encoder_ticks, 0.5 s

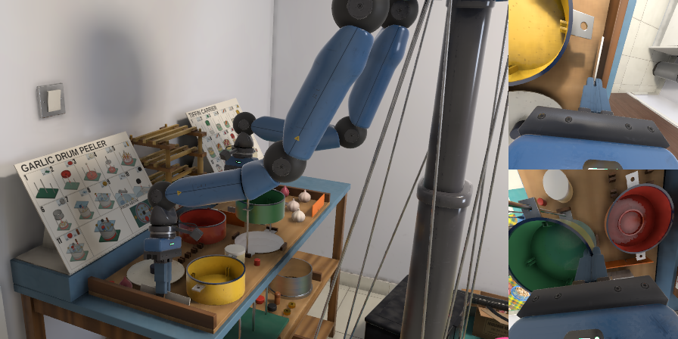R joints -18 10 88 10 -96 109, 475 -47 938, -1 17 -99, 100 0 -1, 4. L joints 13 16 59 -20 -82 -7, 466 379 839, -18 31 -94, 0 95 31, 3. Torso joints 831. Base. Camera -168 1253 1480, 40 -87 -30, -91 -42 3
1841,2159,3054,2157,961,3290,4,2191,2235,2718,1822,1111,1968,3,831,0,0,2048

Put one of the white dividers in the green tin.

1841,2174,2879,2159,1117,3264,0,2191,2235,2718,1822,1111,1968,0,831,0,0,2048
